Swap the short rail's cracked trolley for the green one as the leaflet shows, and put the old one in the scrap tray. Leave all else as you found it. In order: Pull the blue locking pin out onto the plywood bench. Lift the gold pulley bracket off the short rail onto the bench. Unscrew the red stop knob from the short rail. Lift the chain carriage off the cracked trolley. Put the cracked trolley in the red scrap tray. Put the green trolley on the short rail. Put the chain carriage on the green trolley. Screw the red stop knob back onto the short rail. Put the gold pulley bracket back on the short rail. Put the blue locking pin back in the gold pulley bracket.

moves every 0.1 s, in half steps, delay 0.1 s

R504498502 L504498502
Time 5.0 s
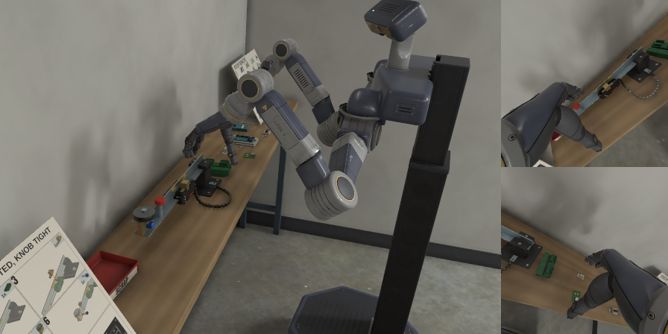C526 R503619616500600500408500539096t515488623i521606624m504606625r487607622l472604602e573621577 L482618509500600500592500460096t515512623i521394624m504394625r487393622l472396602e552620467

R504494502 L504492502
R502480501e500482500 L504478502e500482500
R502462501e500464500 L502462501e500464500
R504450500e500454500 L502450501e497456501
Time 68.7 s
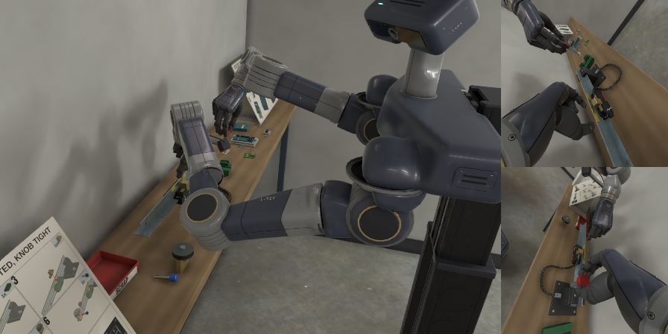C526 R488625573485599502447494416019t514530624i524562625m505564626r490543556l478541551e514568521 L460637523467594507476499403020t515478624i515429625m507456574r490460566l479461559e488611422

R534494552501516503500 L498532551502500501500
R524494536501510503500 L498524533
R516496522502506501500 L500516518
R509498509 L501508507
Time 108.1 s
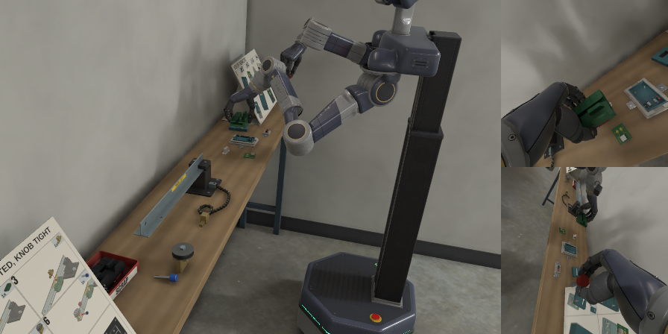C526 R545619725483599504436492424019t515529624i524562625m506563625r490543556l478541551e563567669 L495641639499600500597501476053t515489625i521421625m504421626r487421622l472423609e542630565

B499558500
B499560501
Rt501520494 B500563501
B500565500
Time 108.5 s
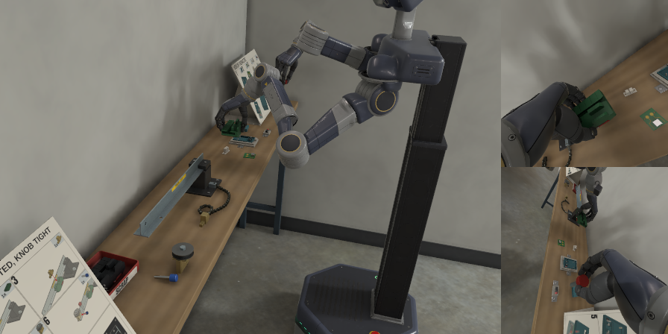C526 R539619703483599504436492424019t516529625i524562625m506563625r490543556l478541551e558567650 L489641618499600500597501476053t515489625i521421625m504421626r487421622l472423609e537630547

B500567500
B500568500
B500570501
Rt501519494 Lm499506499r501503499l501501500 B499570501
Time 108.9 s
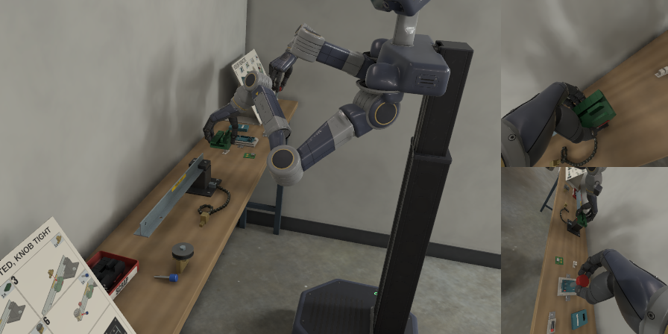C526 R531619675483599504436492423019t516529625i524562625m506563625r490543556l478541551e550567622 L481641589499600500597501476053t515489625i521421625m504421626r487421622l472423609e530630518

B499571500
B500571500
B500571500
B500570501
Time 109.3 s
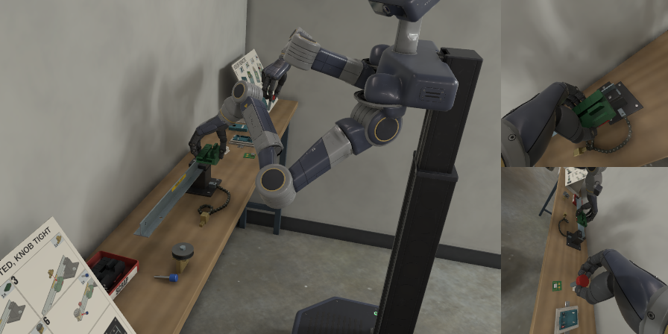C526 R524619645483599504436492423019t516529624i524562625m506563625r490543556l478541551e542567592 L474641559499600500597501476053t515489625i521421625m503421626r488421622l473424609e522630488

B500569500
B500568500
B500567500
Rt500519494 B500565501
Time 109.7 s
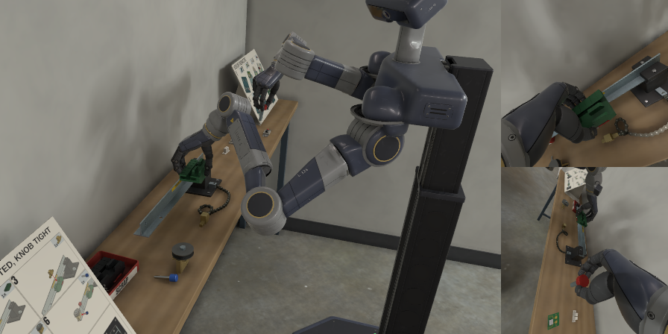C526 R515619611483599504436493423019t516529624i524562625m506563625r490543556l478541551e532567555 L465641526499600500597501476053t515489625i521421625m503421626r488421622l473424609e512630452

B500563501
B500561500
B500558500
B499555500
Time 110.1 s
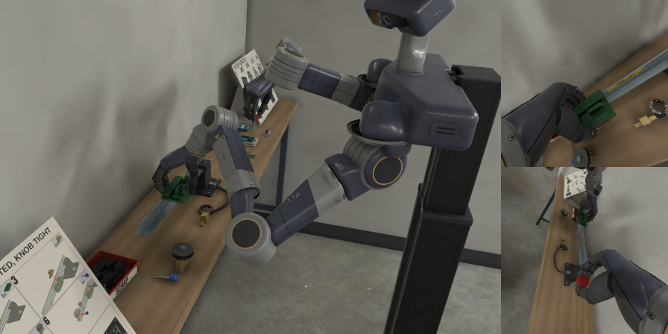C526 R507619585483599504436493423019t515529624i524562625m506563625r490543556l478541551e525567529 L457641499499600500597501476053t515489625i521421625m503421626r488421622l473424609e505630426

B499552501
B500548500
B500544500
B500541500
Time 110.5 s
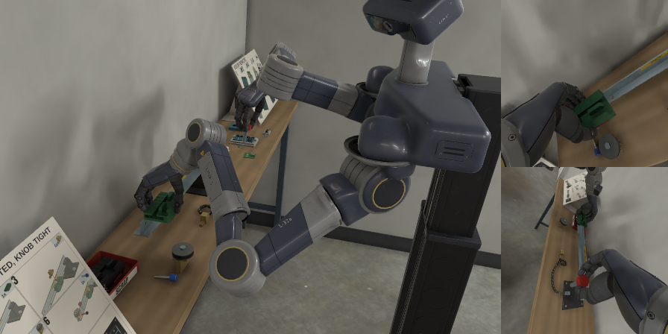C526 R502619565483599504436493423019t515529624i524562625m506563625r490543556l478541551e521567513 L453641479499600500597501477053t515489625i521421625m503421626r488421622l473424609e501630409

Li500508499m501505499r500502500l499500500 B500537500
B500532500
B500527501
B500523500
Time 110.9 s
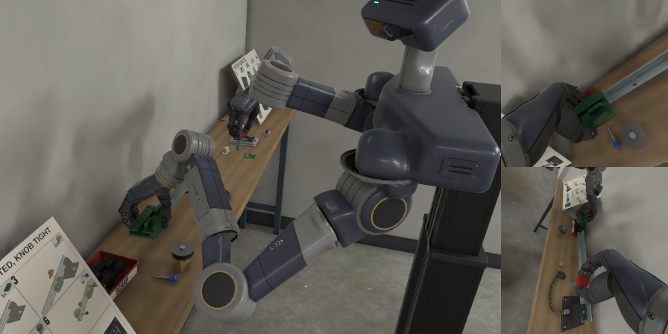C526 R498619548483599504436493423019t515529624i524562625m506563625r490543556l478541551e516567494 L448641462499600500597501477053t515489625i521421625m504421626r488421622l472423609e496630391

B500519500
Lt500481497i500509499m500506499l501501500 B500514500
B500509500
Lt500482498 B500505500
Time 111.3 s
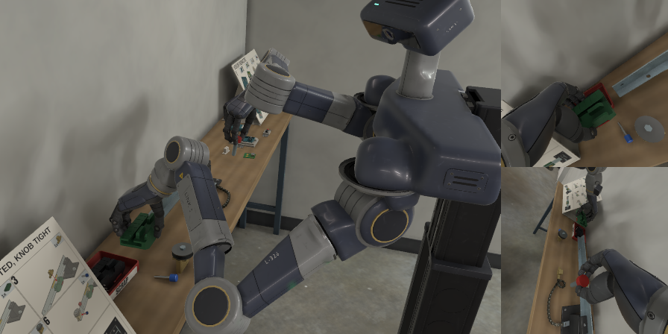C526 R496619541483599504436493423019t515529624i524562625m506563625r490543556l478541551e514567488 L446641455499600500597501477053t515489625i521421625m504421626r488421622l473423609e495630385

hold
Lt500483498i500508499m500505499
hold
hold
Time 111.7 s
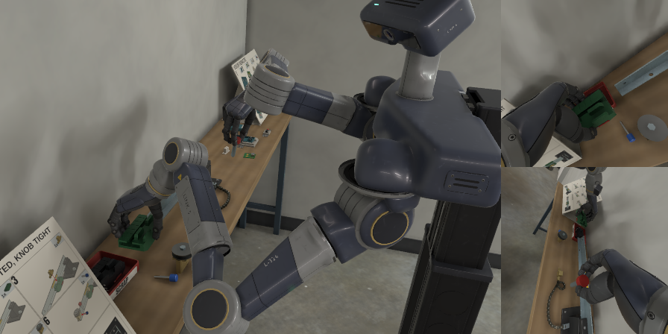C526 R496619540483599504436493423019t515529624i524562625m506563625r490543556l478541551e514567488 L446641454499600500597501477053t515489624i521421625m503421626r488421622l473423609e494630384

Lt500482498
hold
hold
hold
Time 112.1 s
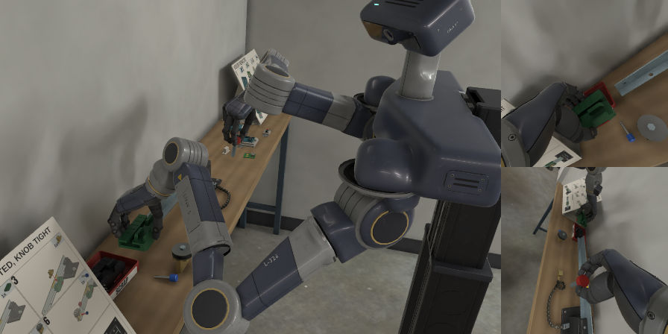C526 R495619540483599504436493423019t515529624i524562625m506563625r490543556l478541551e514567488 L446641454499600500597501477053t515489624i521421625m503421626r488421622l473423609e494630384

R503504540e494490542 L482528513
R502508578e491482581 L463556523500502500500
R501510596e489492596 L464562526
R501510596e493502594 L475554521
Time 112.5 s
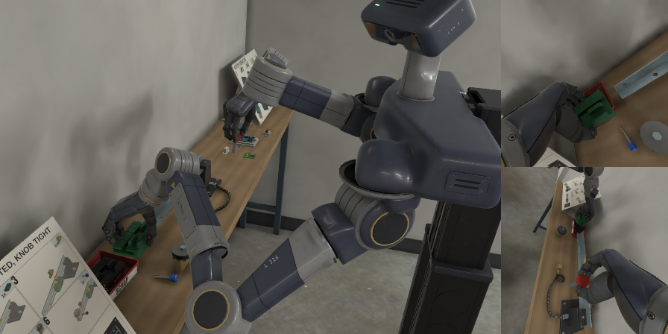C526 R495620551483599504437492423019t515529624i524562625m506563625r490543556l478541551e513565496 L441649457500600500597500476053t515489624i521421625m503421626r488421622l473423609e495631386

R506510591500498500500e504492595 L485546515
R506508587502498501500e508496591 L491536509
R502504581e509508582 L497522505500500500500
R503506572e509518573 L499512502t500483498l499500500
